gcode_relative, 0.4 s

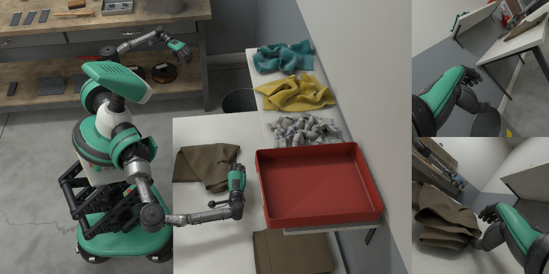R 456 -430 819, 38 63 -68, 34 59 73, 57, tips 15 11 124, 21 83 125, 4 83 125, -13 84 122, -28 85 109. L 622 356 854, 15 -47 -87, -26 83 -50, 57, tips 15 -11 124, 21 -83 125, 4 -83 125, -13 -84 122, -27 -85 109. Base. Camera -88 -1330 2241, 29 60 -74, 87 -49 -6

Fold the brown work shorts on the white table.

T1 G91 G1 X0.3 Y0.0 Z0.0 A0.0 B0.0 C0.0 S42.7
T1 M100 (thumb) 0.0 8.2 0.0
T1 M100 (index) 0.0 -6.8 0.0
T1 M100 (middle) 0.0 -6.8 0.1
T1 M100 (ring) -0.1 -7.6 0.2
T1 M100 (little) 0.3 -8.5 0.0
T2 G91 G1 X0.0 Y0.0 Z0.0 A0.0 B0.0 C0.0 S57.4
